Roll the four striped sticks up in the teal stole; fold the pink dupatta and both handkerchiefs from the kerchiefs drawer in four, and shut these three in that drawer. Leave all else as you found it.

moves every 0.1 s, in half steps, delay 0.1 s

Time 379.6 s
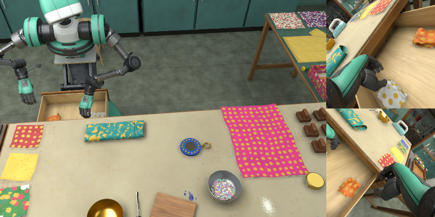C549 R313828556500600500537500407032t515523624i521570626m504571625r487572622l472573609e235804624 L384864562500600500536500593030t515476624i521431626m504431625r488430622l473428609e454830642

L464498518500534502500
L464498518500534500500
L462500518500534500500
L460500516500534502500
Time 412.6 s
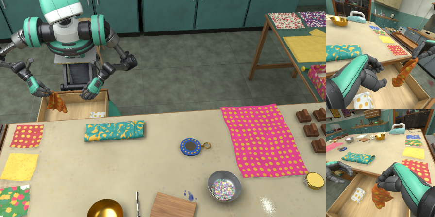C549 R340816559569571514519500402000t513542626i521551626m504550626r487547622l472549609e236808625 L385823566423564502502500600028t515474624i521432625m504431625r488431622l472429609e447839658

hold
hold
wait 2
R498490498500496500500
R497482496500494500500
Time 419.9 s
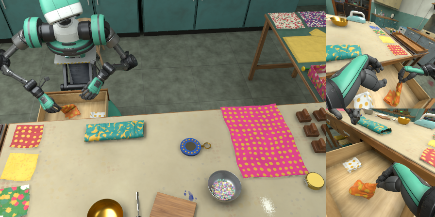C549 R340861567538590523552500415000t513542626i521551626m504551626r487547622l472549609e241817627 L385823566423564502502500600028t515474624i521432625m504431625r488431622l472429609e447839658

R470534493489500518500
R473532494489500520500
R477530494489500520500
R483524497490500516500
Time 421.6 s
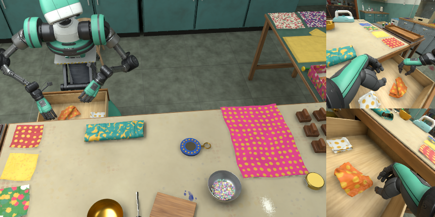C549 R330873564518598511552500415024t515527624i521567626m504566625r488564622l472568609e240817629 L382831567436576513522502598023t515471624i521434625m504433625r488433622l472431609e449837652

R495484493499492504500 L486528500493524481500t500503501i500499500m500501500
R494478491497488505500 L486528500493524483500
R494476489497486505500 L484528501495524483500
R496478488497484505500 L484526503495526483500
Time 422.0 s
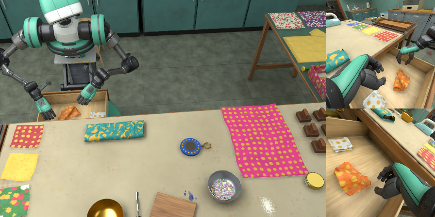C549 R329870563515598510557500418024t515527624i521566625m504567625r488567622l472568609e239815628 L380837567450585519540502592021t515470624i521435625m504433625r488433622l472431609e450835647

R496480488496484503500 L484526503494526485500
R496482490496486503500 L482526501494526487500
R499484492496486503500 L482526501492526485500
R499484492496484503500 L482526503492526485500
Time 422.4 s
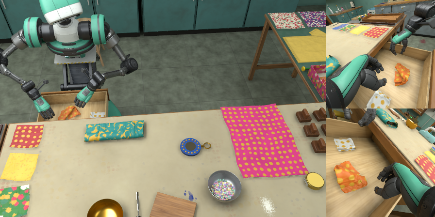C549 R328865560511599509566500425024t515527624i521566625m504567625r488567622l472568609e239813625 L377844568465591524557500582024t515473624i521434625m504433625r488433622l472431609e449834642

R499486492496484503500 L482526503490528487500
R499486492496484503500 L484524503490528489500
R501488494496486503500 L482522503488526490500
R501486494496486503500 L482524503489526492500
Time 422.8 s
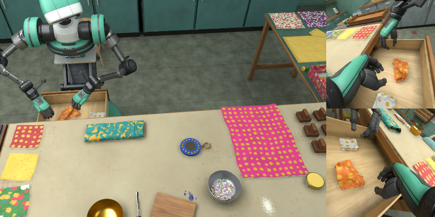C549 R327862558508599507574499433024t515527624i521566625m504567625r488567622l472568609e240812623 L374850568480595523572499569024t515473624i521434625m504433625r488433622l472431609e447833637

R501486494498484502500 L482524503487528492500
R499488494498484502500 L482522503487526492500
R499490494496484503500e500490490 L482522503487526492500
R501488496496484501500 L482522503487528494500
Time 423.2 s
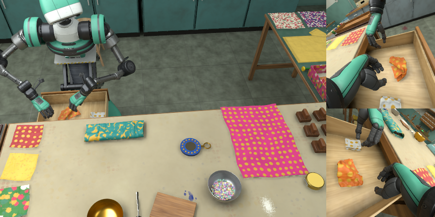C549 R327860557505600506581499442024t515527624i521566625m504567625r488567622l472568609e240811621 L370855569490598517585499553024t515473624i521434625m504433625r488433622l472431609e445833635

R501488494496486501500 L483520505487528494500
R499490494496486503500 L485520504485526496500
R499490496498484502500 L484518503485526496500
R501492496498484502500 L484518503488524498500
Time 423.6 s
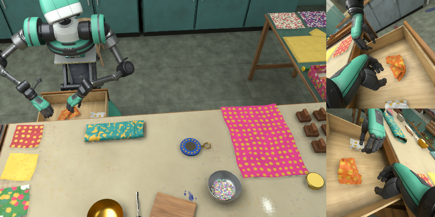C549 R327858555503600503588499452024t515527624i521566625m504567625r488567622l472568609e241810619 L367860569497600508594500535024t515473624i521434625m504433625r488433622l472431609e443833633

R501492496496484501500 L488512502491518497500
R499494496496484501500 L492508503494514499500
R500494498498486500500
R502494498498486500500 L500502500
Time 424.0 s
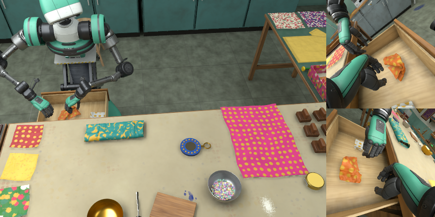C549 R327856554501600501593499463024t515527624i521566625m504567625r488567622l472568609e242810617 L364863569500600501598500520024t515473624i521434625m504433625r488433622l472431609e442833632

R502496498498484502500
R500498498498486502500
R500498500498490500500
R498498500498492500500
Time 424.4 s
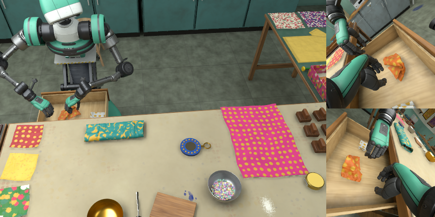C549 R327855554500600500596500473024t515527624i521566625m504567625r488567622l472568609e243811616 L364863569500600500598500520024t515473624i521434625m504433625r488433622l472431609e442833632

hold
R500500500
hold
hold
R505502503500496500500t500501500r500498500l500499500 L503498504
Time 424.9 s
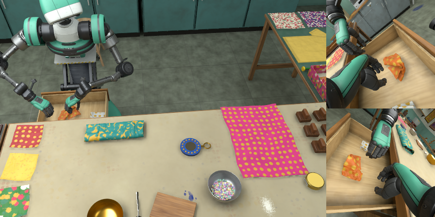C549 R327855554500600500597500476024t515527624i521566625m504567625r488567622l472568609e244811615 L364863569500600500598500520024t515473624i521434625m504433625r488433622l472431609e442833632

R511506508500492500500t500505499i500497499m500499499 L509496507500498500500
R519510515500486500500t500501500i500498500m500498500r500499500 L516494510500496500500
R525512520500480500500t500503499i500498500m500499500 L520492513500494500500
R530516522500478500500t500507498i500497499m500498499 L523492515500494500500
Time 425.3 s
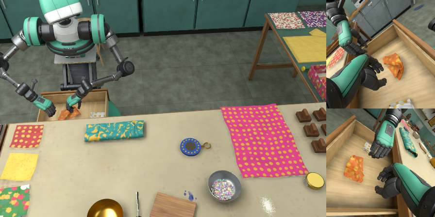C549 R330857556500600500599500484020t515530624i521564625m504565625r488565622l472568609e245812615 L367862570500600500598500522024t515473624i521434625m504433625r488433622l472431609e443833634

R532518523500478500500t500499500i500501500m500499500 L523494517500494500500
R532520523500478500500 L525494514500492500500
R534520523500478500500i500502501m500501501 L525496516500490500500
R536520523500480500500t500498501 L523496517500490500500
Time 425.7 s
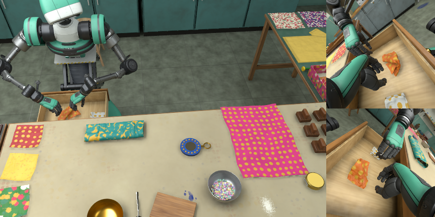C549 R337861561500600500600500501019t515530624i521565625m504564625r488565622l472568609e249815612 L372861574499600500596501527024t515473624i521434625m504433625r488433622l472431609e448832638

R536518523500480500500 L525498516500490500500
R534518521500482500500 L525498516502490500500
R536518521500482500500 L523500517502490500500
R536518521500482500500 L523500519500488500500
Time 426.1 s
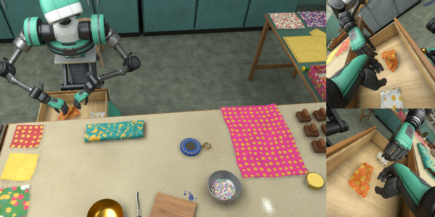C549 R345866565500600500599500515021t515529624i521565626m504565625r488565622l472568609e255819610 L377860577499600500594500535024t515473624i521434625m504433625r488433622l472431609e453831644

R536520521500484500500 L523502519500488498500
R532524521500488500500 L523504517500488500500
R527528520500490500500 L523506517500486500500
R521532517 L523508517500486500500
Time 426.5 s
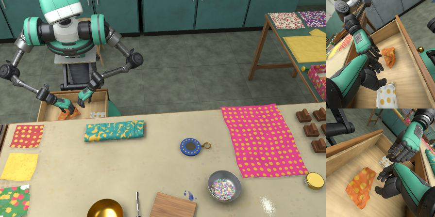C549 R352871570500600500596500526021t515529624i521565626m504565625r488565622l472568609e261822607 L382861581499600500590501543024t515473624i521434625m504433625r488433622l472431609e458829651

R514532514 L519508515500486500500
R507528509 L514506512500490500500
R503520506 L509504509500494500500
R501510504 L505502503
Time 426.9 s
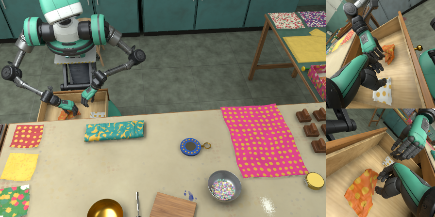C549 R355877572500600500596500528021t515529624i521565626m504565625r488565622l472568609e264825608 L386863584499600500586501551024t515473624i521434625m504433625r488433622l472431609e461827657

hold
hold
R500502500
R500506500
R500512500
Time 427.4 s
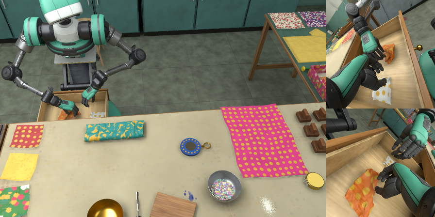C549 R355878573500600500596500528021t515529624i521565626m504565625r488565622l472568609e264825609 L386863584499600500586501552024t515473624i521434625m504433625r488433622l472431609e462826658

R500516498
R500516498
R500516500
R500516500
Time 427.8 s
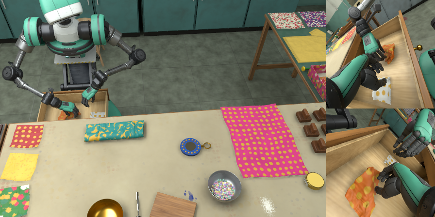C549 R355881572500600500596500528021t515529624i521565626m504565625r488565622l472568609e264826609 L386863584499600500586501552024t515473624i521434625m504433625r488433622l472431609e462826658

R500516498
R500512498
R500508500
R500504500
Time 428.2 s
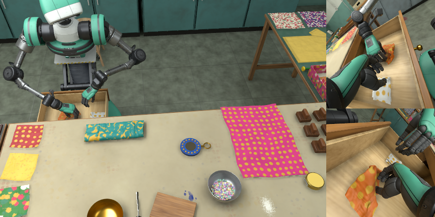C549 R355885572500600500596500528021t515529624i521565626m504565625r488565622l472568609e265827610 L386863584499600500586501552024t515473624i521434625m504433625r488433622l472431609e462826658

hold
hold
Rt500506500i500495500m500495500r500494500l500495500
hold
Rt500506500i500494500m500494500r500494500l500495500
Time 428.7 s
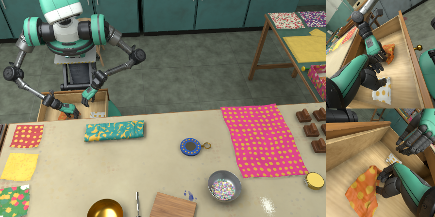C549 R355885572500600500596500528016t515531625i521562626m504562626r488562622l472565609e265827610 L386863584499600500586501552024t515473624i521434625m504433625r488433622l472431609e462826658

Rt500505500i500494500m500494500r500494500l500495500
Rt500505500i500494500m500494500r500494500l500495500
Rt500505500i500494500m500494500r500494500l501495500
Rt500506500i500494500m500494500r500494500l501495500
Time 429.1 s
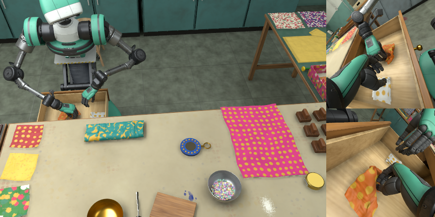C549 R355885572500600500596500528003t515537625i521555626m504555626r487555622l472558609e265827610 L386863584499600500586501552024t515473624i521434625m504433625r488433622l472431609e462826658

Rt500506500i500493499m500494500r500494500l500495500
R498504500500498500500t500507499i500493498m500494499r500495499l500495500
Rt500505498i499495498m500498499l500494500
R498504500500500500500t501510497i499493498m500497499
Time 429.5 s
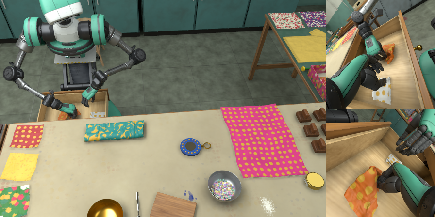C549 R355885572500600500596500528000t515540626i522551626m504549626r487548622l472552609e265827609 L386863584499600500586501552024t515473624i521434625m504433625r488433622l472431609e462826658

Rt501515495i499491497m500497498
hold
hold
hold
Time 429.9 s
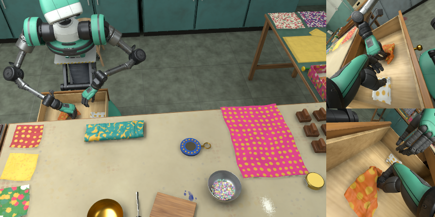C549 R355885572500600500596500528000t514543625i522547625m503549625r487547621l472549609e265827610 L386863584499600500586501552024t515473624i521434625m504433625r488433622l472431609e462826658

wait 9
R500498498
R499494496
R499486494
R499480492
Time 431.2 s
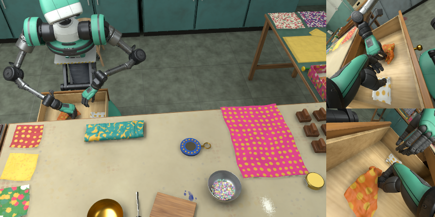C549 R355884572500600500596500528000t513544624i522548625m503549626r487547621l472549609e265827609 L386863584499600500586501552024t515473624i521434625m504433625r488433622l472431609e462826658

R499476492e496488488
R499478494
R501482494
R501488494
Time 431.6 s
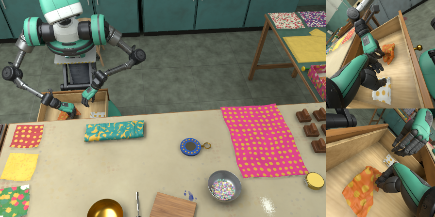C549 R355880570500600500596500528000t513544624i522548625m503549626r487547621l472549609e265825608 L386863584499600500586501552024t515473624i521434625m504433625r488433622l472431609e462826658

R500494498
hold
hold
hold
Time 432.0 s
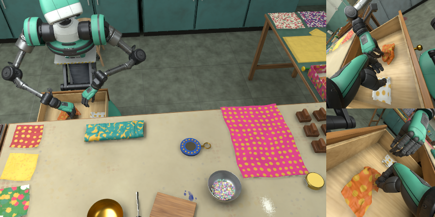C549 R355878569500600500596500528000t513544624i522548625m503549626r487547621l472549609e265825607 L386863584499600500586501552024t515473624i521434625m504433625r488433622l472431609e462826658

R498492498
R495480495500502500500
R490466489500504500500
R486458486500506500500
R483452484500508500500
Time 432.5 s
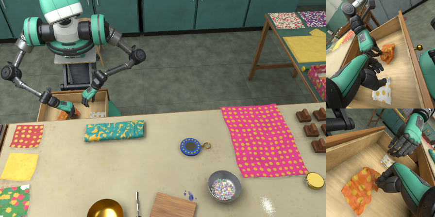C549 R354874568500600500596500527000t513544624i522548625m503549626r487547621l472549609e263824607 L386863584499600500586501552024t515473624i521434625m504433625r488433622l472431609e462826658

R484448486500510500500
R482448489500510500500
R484446490502512502500
R484446490506516501500
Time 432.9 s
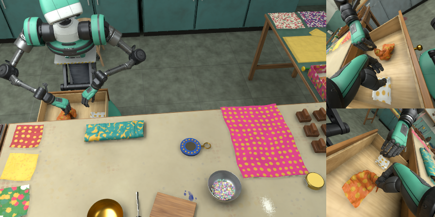C549 R350864565500600500598500520000t513544624i522548625m503549626r487547621l472549609e260820606 L386863584499600500586501552024t515473624i521434625m504433625r488433622l472431609e462826658

R484446490508518501500
R485448492511520502500
R485446492511522502500
R485448492512522500500
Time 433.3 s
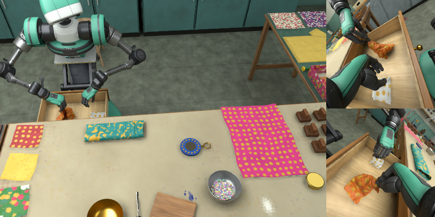C549 R346852564500600505600500507000t513544624i522548625m503549626r487547621l472549609e257816605 L386863584499600500586501552024t515473624i521434625m504433625r488433622l472431609e462826658

R485450492512522500500
R487450492514522500500
R487450492514524498500
R486450490514522498500
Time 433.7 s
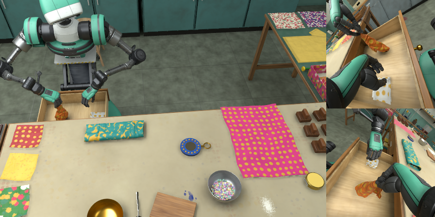C549 R343841562502599514599500490000t512544624i522548625m503549626r487547621l472549609e255812605 L386863584499600500586501552024t515473624i521434625m504433625r488433622l472431609e462826658

R487450492514522498500
R489450492514522496500e487478496
R489452492514520496500
R489454492515520496500
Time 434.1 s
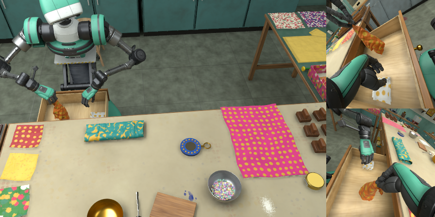C549 R341830561507597524596499473000t512544624i522548625m503549626r487547621l472549609e252809604 L386863584499600500586501552024t515473624i521434625m504433625r488433622l472431609e462827658

R489454492515520496500
R489458494515520496500
R491462493514518496500
R493472495512514496500
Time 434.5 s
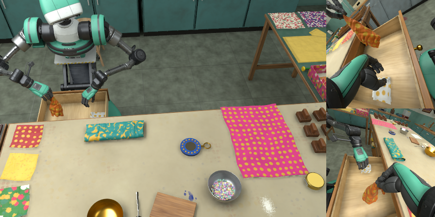C549 R339820559515593533591500459000t512544624i522548625m503549626r487547621l472549609e250806604 L386863584499600500586501552024t515473624i521434625m504433625r488433622l472431609e462827658

R495480497508508497500m501496498
R498490498504504497500
hold
hold
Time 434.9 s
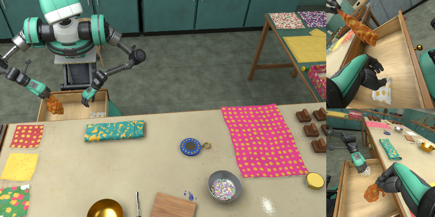C549 R338815559520591537588500452000t512544624i522548625m503550626r487547621l472549609e250804604 L386863584499600500586501552024t515473624i521434625m504433625r488433622l472431609e462827658

hold
hold
hold
hold
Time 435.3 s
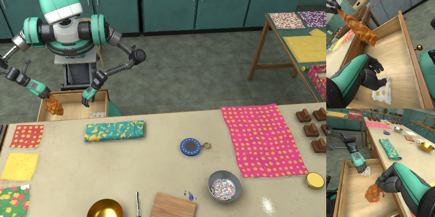C549 R338815559520591537588500452000t512544624i522548625m503550626r487547621l472549609e250804604 L386863584499600500586501552024t515473624i521434625m504433625r488433622l472431609e462827658

hold
hold
hold
hold
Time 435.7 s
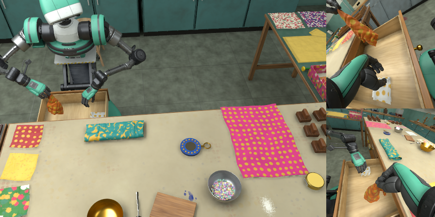C549 R338815559520591537588500452000t512544624i522548625m503550626r487547621l472549609e250804604 L386863584499600500586501552024t515473624i521434625m504433625r488433622l472431609e462827658

hold
hold
hold
hold
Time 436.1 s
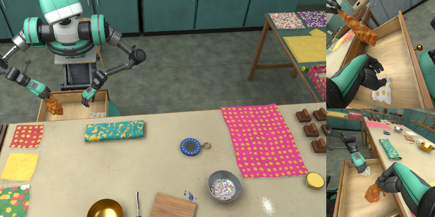C549 R338815559520591537588500452000t512544624i522548625m503550626r487547621l472549609e250804604 L386863584499600500586501552024t515473624i521434625m504433625r488433622l472431609e462827658

hold
hold
hold
hold
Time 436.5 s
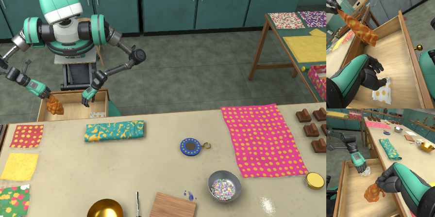C549 R338815559520591537588500452000t512544624i522548625m503550626r487547621l472549609e250804604 L386863584499600500586501552024t515473624i521434625m504433625r488433622l472431609e462827658

hold
hold
hold
hold
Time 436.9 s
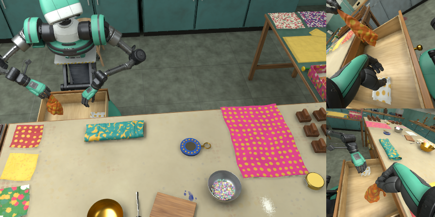C549 R338815559520591537588500452000t512544624i522548625m503550626r487547621l472549609e250804604 L386863584499600500586501552024t515473624i521434625m504433625r488433622l472431609e462827658

hold
hold
hold
hold
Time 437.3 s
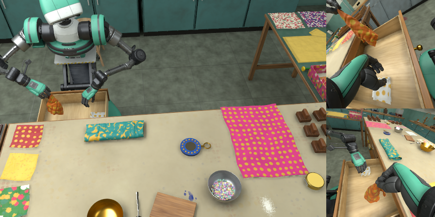C549 R338815559520591537588500452000t512544624i522548625m503550626r487547621l472549609e250804604 L386863584499600500586501552024t515473624i521434625m504433625r488433622l472431609e462827658

hold
hold
hold
hold
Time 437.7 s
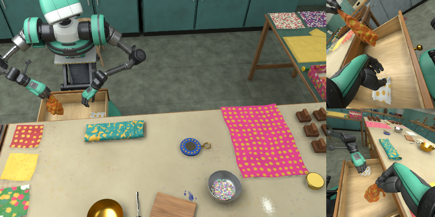C549 R338815559520591537588500452000t512544624i522548625m503550626r487547621l472549609e250804604 L386863584499600500586501552024t515473624i521434625m504433625r488433622l472431609e462827658

hold
hold
hold
hold
hold
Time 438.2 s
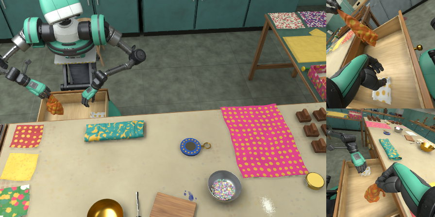C549 R338815559520591537588500452000t512544624i522548625m503550626r487547621l472549609e250804604 L386863584499600500586501552024t515473624i521434625m504433625r488433622l472431609e462827658

hold
hold
hold
hold
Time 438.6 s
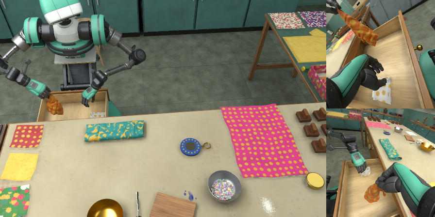C549 R338815559520591537588500452000t512544624i522548625m503550626r487547621l472549609e250804604 L386863584499600500586501552024t515473624i521434625m504433625r488433622l472431609e462827658

hold
hold
hold
hold
hold
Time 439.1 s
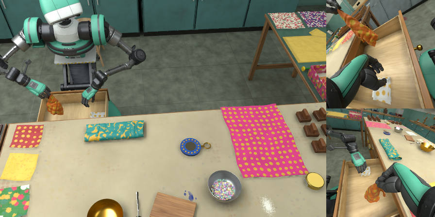C549 R338815559520591537588500452000t512544624i522548625m503550626r487547621l472549609e250804604 L386863584499600500586501552024t515473624i521434625m504433625r488433622l472431609e462827658

hold
hold
R500496500500498500500 L502494498504496501500t500503500i500497500m500498500r500498500l500498500
R500492500500496500500 L501488496507494503500t500505500i500495500m500496500r500496500l500496500
R500488498500494500500 L501482492511490506500t500504500l500496500
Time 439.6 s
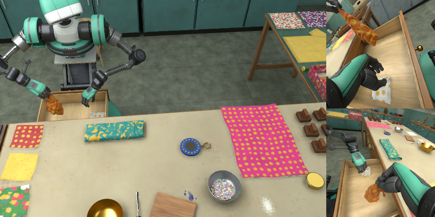C549 R338815559520591537588500453000t512544624i522548625m503550626r487547621l472549609e250804604 L386862584499600502585500553027t515474624i521432625m504432625r488432622l472430609e462827658

R499486496500490500500 L502476489516488510500
R499482496500488500500 L502472488516486512500
R500482498500488500500 L502472488516486514500
R500482498500488500500 L502474488518486513500
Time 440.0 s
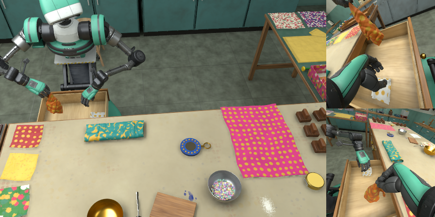C549 R337812558517591539591500460000t512544624i522548625m503550626r487547621l472549609e252804601 L386857582491599512580500561033t515477624i521429625m504430625r488429622l472427609e461827655

R499482496500488500500 L502474488518486513500
R499482496500488500500 L502474488516484514500
R499482496500488500500 L502476488516484514500
R502482498500488500500 L502476488515486516500
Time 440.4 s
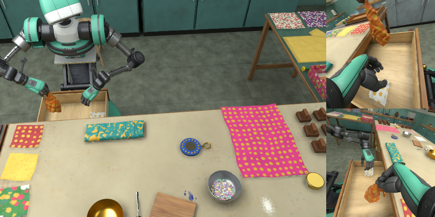C549 R337808557514591540595500468000t512545624i522548625m504548625r487547621l472549609e255802598 L386851579478595523572499569033t515477624i521429625m504430625r488429622l472427609e460828652

R500482498500490500500 L502478488515486516500
R500482498500490500500 L502480488515486516500
R499482496500488500500t503499500i499502500m500502500r500504500l500502500 L502482488513486518500
R499482496500488500500t502499500l500504500 L500484486511486518500
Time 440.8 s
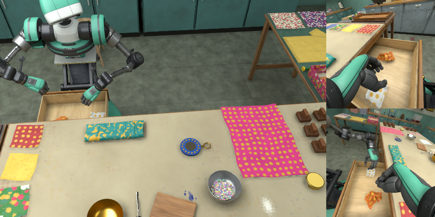C549 R337804557510591541597500476000t513544624i522548625m504549626r487547621l472549609e258801595 L386846577464588531565500576033t515477624i521429625m504430625r488429622l472427609e459828651

R502482498500488500500i499502500l500504500 L498484486511486518500
R500482498500488500500t503503499i500501500m501499499 L496484486511486518500
R499482496500488500500 L494486487511486518500
R499482496500488500500t503503499 L490486485511484518500
